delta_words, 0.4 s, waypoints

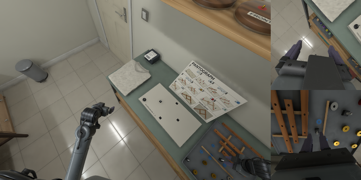R 597 790 -131, 0 100 1, -60 1 -80, 26. L -206 700 201, 9 88 46, 98 2 -22, 94. Base. Camera 864, 0 90 43, 100 0 0

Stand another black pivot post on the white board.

R left 3 down 51 cw 4 L right 0 B500500500
